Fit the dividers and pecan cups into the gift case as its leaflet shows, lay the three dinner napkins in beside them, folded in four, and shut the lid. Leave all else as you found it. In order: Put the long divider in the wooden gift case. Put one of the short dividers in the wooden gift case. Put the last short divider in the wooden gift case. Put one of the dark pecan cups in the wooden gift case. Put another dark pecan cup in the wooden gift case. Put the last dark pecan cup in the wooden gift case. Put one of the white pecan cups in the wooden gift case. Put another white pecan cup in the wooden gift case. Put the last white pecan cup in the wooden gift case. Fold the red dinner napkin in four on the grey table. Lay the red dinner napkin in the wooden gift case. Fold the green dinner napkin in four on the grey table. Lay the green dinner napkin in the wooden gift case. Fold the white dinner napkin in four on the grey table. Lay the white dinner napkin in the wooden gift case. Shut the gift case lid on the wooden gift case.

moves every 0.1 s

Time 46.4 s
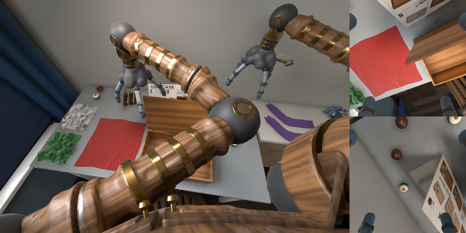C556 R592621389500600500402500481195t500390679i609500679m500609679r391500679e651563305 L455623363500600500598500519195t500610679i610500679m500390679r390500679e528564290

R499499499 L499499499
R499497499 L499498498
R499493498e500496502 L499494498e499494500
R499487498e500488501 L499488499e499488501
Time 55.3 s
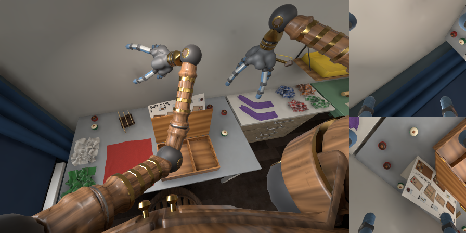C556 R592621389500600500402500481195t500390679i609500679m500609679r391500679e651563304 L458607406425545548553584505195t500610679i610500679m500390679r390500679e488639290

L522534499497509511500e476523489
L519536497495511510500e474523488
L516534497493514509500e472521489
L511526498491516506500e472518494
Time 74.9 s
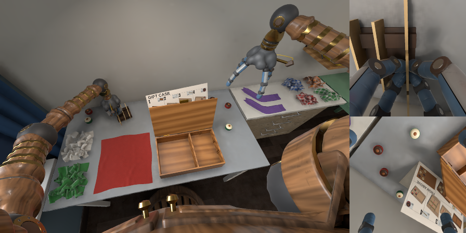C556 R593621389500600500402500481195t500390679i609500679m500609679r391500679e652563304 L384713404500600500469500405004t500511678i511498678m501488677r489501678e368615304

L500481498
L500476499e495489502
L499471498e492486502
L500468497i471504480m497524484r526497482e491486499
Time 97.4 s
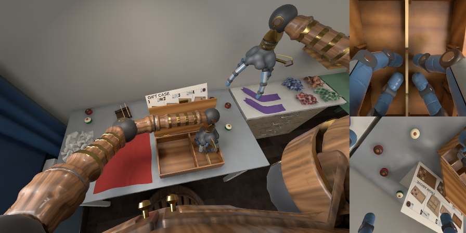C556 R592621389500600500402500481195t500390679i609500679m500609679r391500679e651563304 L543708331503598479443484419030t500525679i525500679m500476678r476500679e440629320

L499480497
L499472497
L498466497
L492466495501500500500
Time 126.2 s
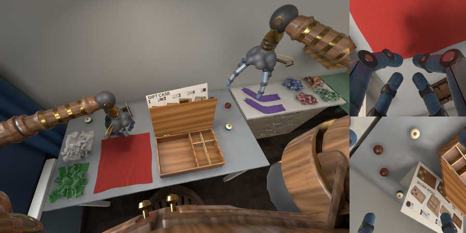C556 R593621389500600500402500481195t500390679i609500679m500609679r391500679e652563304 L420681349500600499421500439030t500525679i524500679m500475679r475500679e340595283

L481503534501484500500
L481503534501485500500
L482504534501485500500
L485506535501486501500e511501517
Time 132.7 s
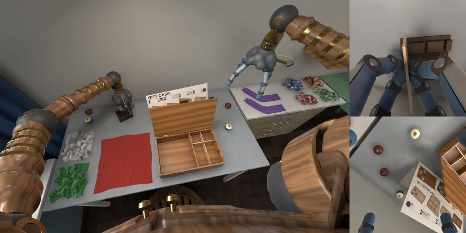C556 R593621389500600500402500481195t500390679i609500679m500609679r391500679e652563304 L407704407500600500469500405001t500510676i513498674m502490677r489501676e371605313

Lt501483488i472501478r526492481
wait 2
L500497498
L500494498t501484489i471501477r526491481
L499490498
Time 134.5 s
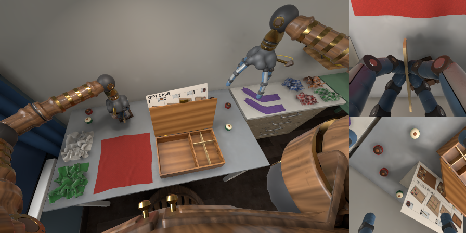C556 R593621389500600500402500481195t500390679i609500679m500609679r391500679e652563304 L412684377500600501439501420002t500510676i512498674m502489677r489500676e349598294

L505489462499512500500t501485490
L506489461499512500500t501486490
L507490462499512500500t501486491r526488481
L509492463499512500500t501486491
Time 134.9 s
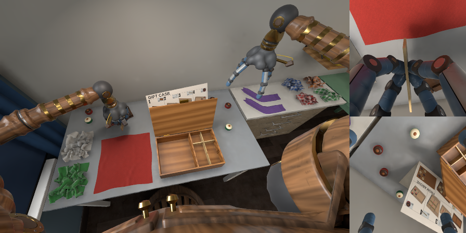C556 R593621389500600500402500481195t500390679i609500679m500609679r391500679e652563304 L415679360500600501426501433002t500510676i512498674m501489677r489500676e342595286

L513495464498512500500t501486491
L517497465498512499500t501486491e497497496
L520499466499511499500t501486491i470502476e498497498
L522499467500511500500t502486491
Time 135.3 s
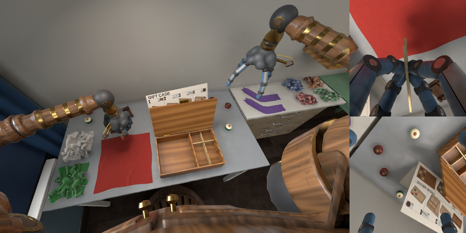C556 R593621389500600500402500481195t500390679i609500679m500609679r391500679e652564304 L422678345500600500415500447002t500510676i512498674m501489677r489500676e340594282

L522499467499512500500t502486491r526487481
L522499467499511500500t502486492
L522500467499511500500t502486491
L522500467499511499500t502487491i470502475m492528479
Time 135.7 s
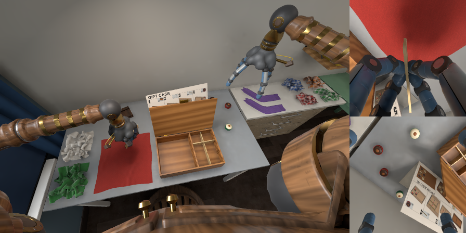C556 R593621389500600500402500481195t500390679i609500679m500609679r391500679e652564304 L431678332499600500408500461002t500510676i512497674m501489677r489500676e340595283

L522500467500511499500t502487491
L523500469500511500500t502487491
L524500470499512500500t502487492m492528480e511502517
L527500477499512500500t502487492
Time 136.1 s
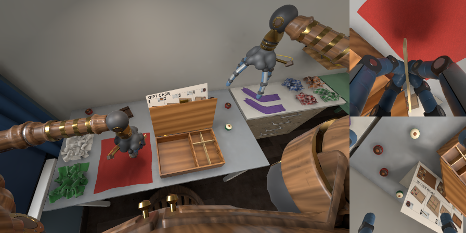C556 R593621389500600500402500481195t500390679i609500679m500609679r391500679e652563304 L443678317500600500402500480002t500510676i512497674m501489677r489500676e344597288

R499499499 L530500484499513500500t502487492
L533501492500514500500t502487492
L536501498500514499500t502487492
L538501501499514499500t502487492
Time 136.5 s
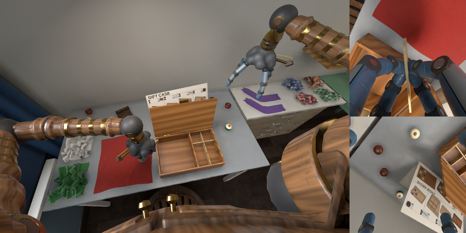C556 R593621389500600500402500481195t500390679i609500679m500609679r391500679e652563304 L458678313500600500400500501002t500510676i512497674m501489677r489500676e355600301

L538501502500514499500t502487492
L538501502500515499500t502487492m491528480
L538500502500515500500t502487492
L538501501501514500500t502487492e540499529
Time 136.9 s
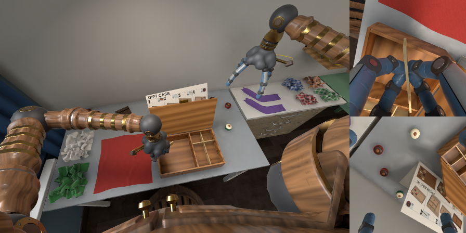C556 R593621389500600500402500481195t500390679i609500679m500609679r391500679e652563304 L475679314499600499403500524002t500510676i512497673m501489677r488500676e372601315

L538501502501514499500t502487492i470502475
L538501503500514499500t502487492
L538501502500514499500t502487492
L538500501500515499500t502488492
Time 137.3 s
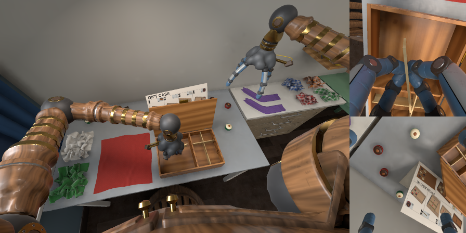C556 R592621389500600500402500481195t500390679i609500679m500609679r391500679e651563304 L490680316499600499409500542002t500510677i512497673m501489677r488500676e390601326

L538501501500515499500t502488492
L538501502501513499500t502488492e540495516
L538502503501512499500t502488492
L537503504t502488492
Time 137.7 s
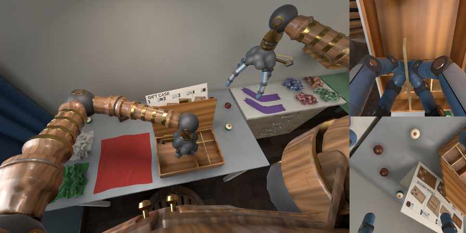C556 R592621389500600500402500481195t500390679i609500679m500609679r391500679e651563304 L510681317499600499422500563002t500510676i512497673m501489677r488500676e408600333

L537504504500502499500t502488492m490528480
L537505503t502488492i470501474
L536505503t502488492
L533506503t502488492e534502502
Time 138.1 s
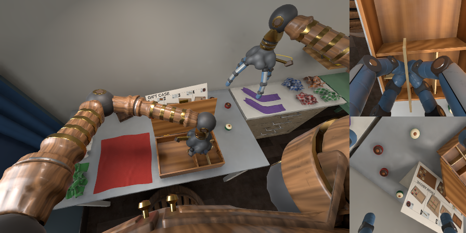C556 R592621389500600500402500481195t500390679i609500679m500609679r391500679e651563304 L527683319499600499423500564002t500510676i511497673m501489677r488500676e425602334

L529508503t502488492
L521510502t502488492
L512512501t502488492
L506513500t502488492
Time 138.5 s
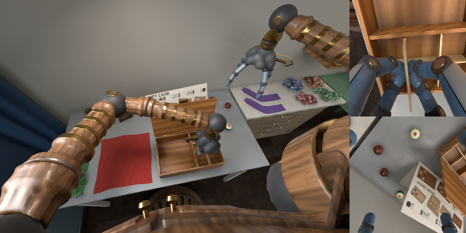C556 R592621389500600500402500481195t500390679i609500679m500609679r391500679e651563304 L536687320499600499423500564002t500510676i511497673m501489677r488500676e434604334

L502512499t502488492r526487480
L501508499t502488492
L500504499t502488492
Lt502488492
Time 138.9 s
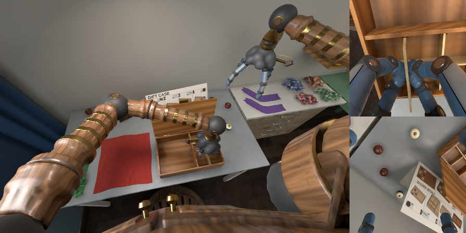C556 R592621389500600500402500481195t500390679i609500679m500609679r391500679e651563304 L538692321500600499423500564002t500510676i511497673m501489677r488500676e436606333

L499500499t502488492m490528480
Lt502488492
L499499499501500500500t502488493
Lt502488493
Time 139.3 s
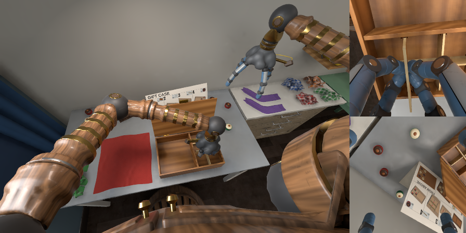C556 R592621389500600500402500481195t500390679i609500679m500609679r391500679e651563304 L538692321500600500423500564002t500510676i511497673m501489677r488500676e436606333

Lt502488493
Lt502488492
L500500498t502488492
L500502498t502488492
L499503499t502488492m489528480
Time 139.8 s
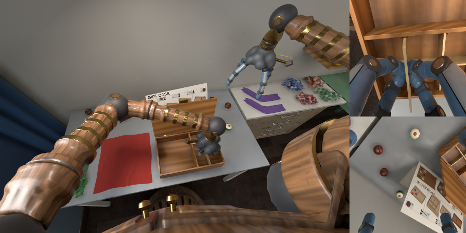C556 R592621389500600500402500481195t500390679i609500679m500609679r391500679e651563304 L538692321500600500423500564002t500510676i511497673m501489677r488500676e436606333

L499504499500500499500t502488493
L500505498t502489493
L500505498500499499500t502489493
L500504498t502488492
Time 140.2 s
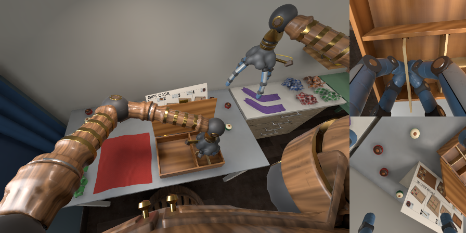C556 R592621389500600500402500481195t500390679i609500679m500609679r391500679e651563304 L539695321501600500423501563002t500510676i511497673m501489677r488500676e435608332

L499504499t502488492
L500504499t502488492
L500504499t502489493
L502502499t502489493i471502475
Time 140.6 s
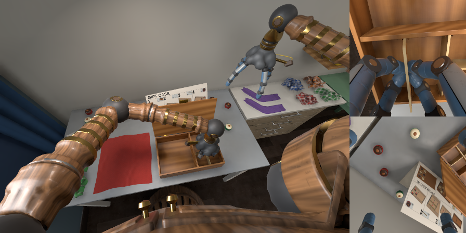C556 R592621389500600500402500481195t500390679i609500679m500609679r391500679e651563304 L539697321501600500423501563002t500510676i511497673m501489677r488500676e436609332

L503500499t502489493
L503500499t502489493
L502500499t502489493e504497501
Lt502488493
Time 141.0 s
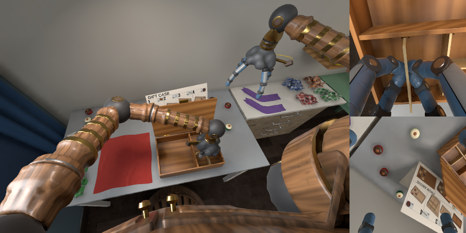C556 R592621389500600500402500481195t500390679i609500679m500609679r391500679e651563304 L540698321501600500423501563002t500510676i511497673m501489677r488500676e437609332

Lt502488493
Lt502488493
Lt502488492
Lt502488492m488528480
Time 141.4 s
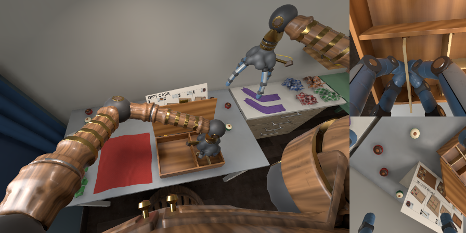C556 R592621389500600500402500481195t500390679i609500679m500609679r391500679e651563304 L540698321501600500423501563002t500510677i511497673m501489677r488500676e438609332

L501500500501500499500t502488492
L501501500501500498500t502488493
L501503499500500498500t502488493
L500504500500500498500t502488493
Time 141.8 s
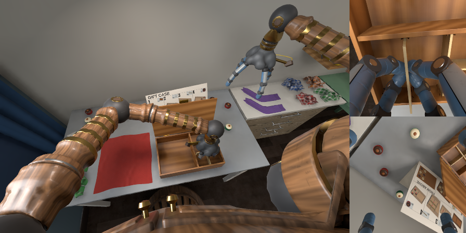C556 R592621389500600500402500481195t500390679i609500679m500609679r391500679e651563304 L540699321503600500422502563002t500511677i511497673m501489677r488500676e436610332

L500504500501500498500t502488492
L500505499501500498500t502488492i471501476
L500505499t502488492
L500505499500500499500t502488492
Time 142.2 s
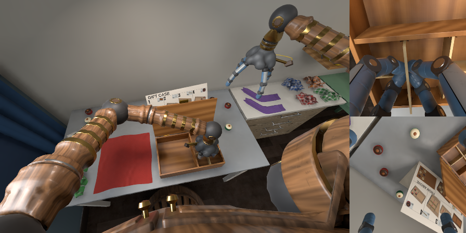C556 R592621389500600500402500481195t500390679i609500679m500609679r391500679e651563304 L540701321505600501423503563002t500511677i511497673m501489677r489500676e435611331

L500505499t502488493
L500505499t502488493
L500505499t502488492
L500505499t502488492r527487480
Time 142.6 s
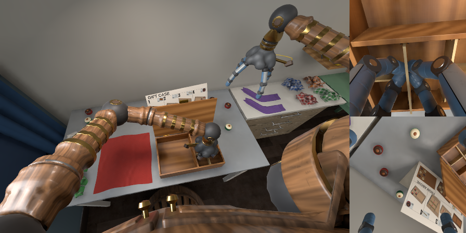C556 R592621389500600500402500481195t500390679i609500679m500609679r391500679e651563304 L540704321505600501423504563002t500510677i511497673m501489677r488500676e434612330

L500505499t502488492
L499504499t502488493
L499504499t502488493
Lt502488493
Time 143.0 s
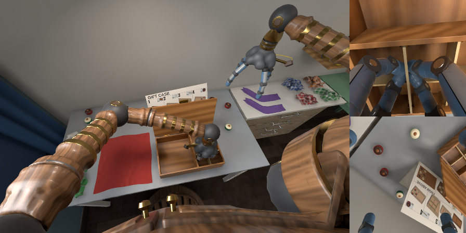C556 R592621389500600500402500481195t500390679i609500679m500609679r391500679e651563304 L539706321505600501423504563002t500510677i511497673m501488677r488500676e434614330

L499501499t502488492
Lt502488492
Lt502488492
Lt502489492m488528479
Lt502489492
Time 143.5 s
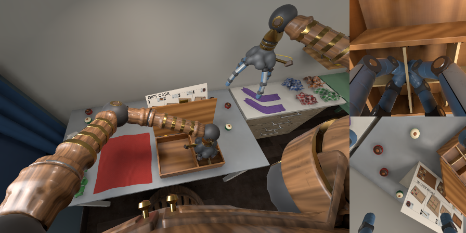C556 R592621389500600500402500481195t500390679i609500679m500609679r391500679e651563304 L539706321505600501423504563002t500510676i511497673m501488677r488500676e434614330

Lt502488492
L499502499t502488493
L499503499t502488493
L500504499t502488493m487528480
L500505499t502488492
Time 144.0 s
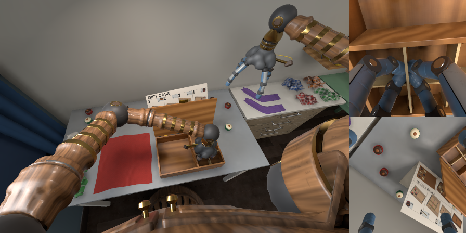C556 R592621389500600500402500481195t500390679i609500679m500609679r391500679e651563305 L539706321506600501422504563002t500511677i511497673m501489677r489500676e434614330

L500506499t502488492
L500507499t502488492i472502476
L500507499t502488493
Lt500481486i477503484m499531476r527499479
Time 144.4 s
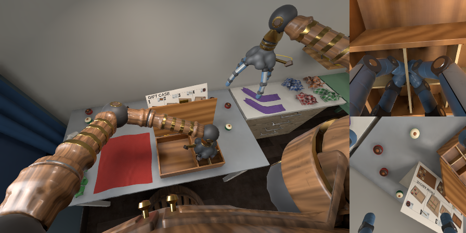C556 R592621389500600500402500481195t500390679i609500679m500609679r391500679e651563305 L540707321506600502422504563002t500510676i511497673m501488677r489501676e434614330

hold
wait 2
L499505499t500483488i479502486m499528480r524498483
L498504499t500492495i490501494m499513492r511499493
L497503499t500501500i500500501m500501500r499500500
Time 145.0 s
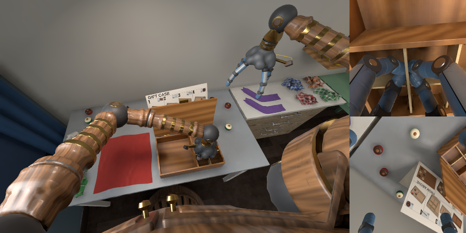C556 R592621389500600500402500481195t500390679i609500679m500609679r391500679e651563305 L539707321506600502422504563003t500511676i512497673m501489677r490502675e433615329

L496502499i501500500m500499500
L496501499t500501499i501501499m500499499r499500499
Lt500501499i501501499m500499498r498500499
Lt500501500i501501500
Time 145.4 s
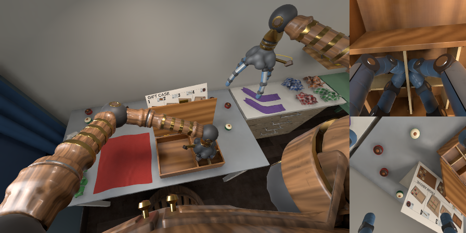C556 R592621389500600500402500481195t500390679i609500679m500609679r391500679e651563305 L538707321506600501423504563009t500514676i514497673m501485678r487502675e432614329

Lt500501500i501501500
Lr498500500
L499500499m501501500r498500501
Lt500504500i504501500m501498500r495500501
L499497499t500512502i515502503m500487501r485499504
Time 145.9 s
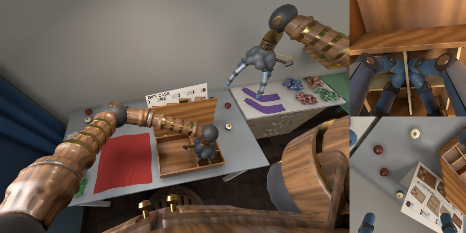C556 R592621389500600500402500481195t500390679i609500679m500609679r391500679e651563304 L538707321506600501423504563011t500516676i516497674m502485677r486502674e433614329

L498493499t500518502i524503504m499482501r475499504
L497486498t500520502i525502504m499479502r467498504e499491505
L495480497t500516501i528503504m499483501r466497502
L492476498i523503503r472497502
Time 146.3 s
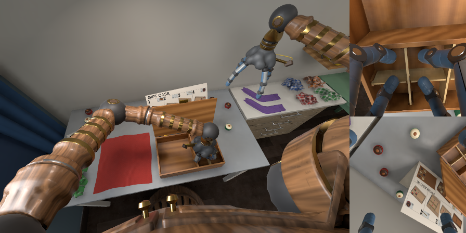C556 R592621389500600500402500481195t500390679i609500679m500609679r391500679e651563304 L537701320505600501422504563056t500538679i541499677m501463678r456500678e431611331

L488474498i516502502r492499501
L483475497i502501501r508500501
L480478496i493499500r513500500
L478479497i489499500
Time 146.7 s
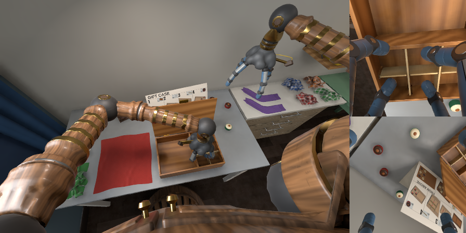C556 R592621389500600500402500481195t500390679i609500679m500609679r391500679e651563304 L530690320506600501423504563065t500542679i551501679m500458678r453499679e424607332

L477480497i491499500e480487503
L479482497
L482485497
L487489497
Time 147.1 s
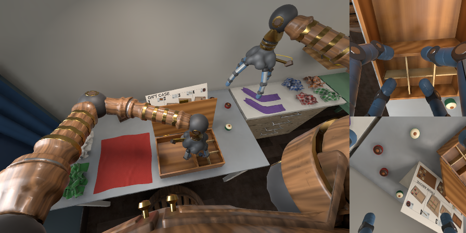C556 R592621389500600500402500481195t500390679i609500679m500609679r391500679e651563304 L522683319506600501423504563065t500542679i543500679m500458678r457499679e415602333

L492493498
L496497499
hold
hold
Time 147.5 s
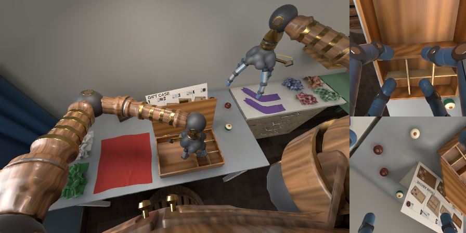C556 R592621389500600500402500481195t500390679i609500679m500609679r391500679e651563304 L519681319506600501423504563065t500542679i543500679m500458678r457499679e413602333

hold
R499500499t500503500i498500500m500498500r502500500 L497499498500499500500t500503500i502500500m500497500r498501500
R499501500500499500500t500508500i492500500m500492500r508500500 L493499498
R500503501500497500500t500512500i488500500m500488500r512500500 L488499498500498500500t500502500
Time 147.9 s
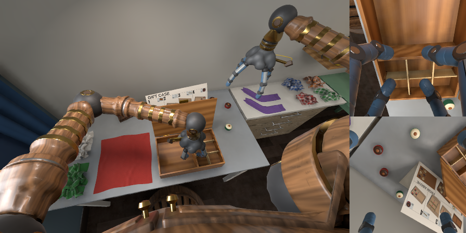C556 R592621389500600500402500481195t500393679i608500679m500608679r392500679e651564305 L519681318505600501422504563068t500544679i543500679m500456678r456500679e412602333

R501505502500496500500t500510500i489500500m500489500r511500500 L482498497500496500500
R502507503500495500500t500507500i489500500m500489500r511500500 L476498496500494501500
R502509504501495500500t500505500i489500500m500489500r511500500 L471498496500493501500
R503510505501494500500t500505500i489500500m500489500r511500500 L467497495499492501500e470499491
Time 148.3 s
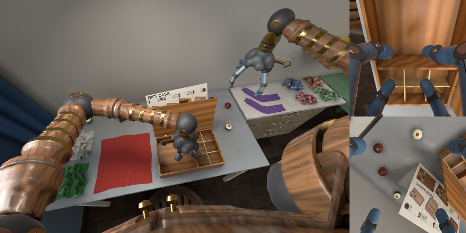C556 R593625392500600500404499473164t500406679i590500679m500590679r410500679e651566305 L508680318505600501417503556070t500545679i544500679m500455678r455500679e402602330

R503511505500493499500t500506500i489500500m500489500r511500500 L465497495499492501500e467496490
R503511506500493499500t500507500i489500500m500489500r511500500 L464497496500492501500e467497488
R503512506501493500500t500508500i489500500m500489500r511500500 L463497496500491501500e466498486
R503512506501493500500t500509500i489500500m500489500r511500500 L463497495499491501500e467496485
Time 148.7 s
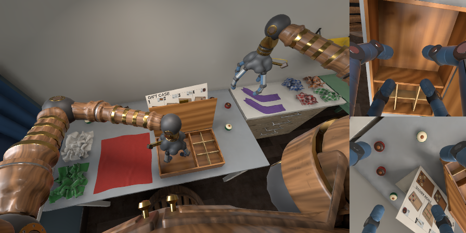C556 R595631395500600500407500463142t500415679i577500679m500577679r423500679e650569306 L493679316504600501410503544070t500545679i544500679m500455678r455500679e386601324

R504511506500493500500t500509500i489500500m500489500r511500500 L464497495499492501500
R503511506500492500500t500509500i488500500m500488500r512500500 L464497495500492501500
R503512506501493499500t500509500i488500500m500488500r512500500 L464498495500492501500
R503512506501493499500t500509500i488500500m500488500r512500500 L464498496499491501500
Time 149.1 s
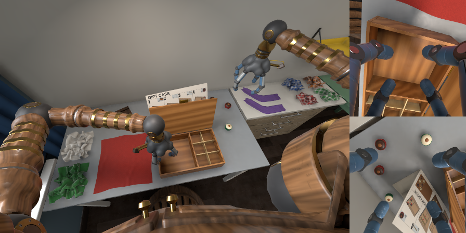C556 R597637398500600500412500452116t500427679i563500679m500563679r437500679e649571308 L477678314503600501405503532070t500545679i544500679m500455678r455500679e371599315

R504511506501493500500t500511500i487500500m500487500r513500500 L464497496499491502500
R504511506500493500500t500512500i487500500m500487500r513500500e496503506 L464497495499492502500
R504512505500493500500t500512500i494500500m500494500r506500500e496503506 L464497495499492501500
R503512506501493500500t500513500i494500500m500494500r506500500e496505506 L463497495500492501500
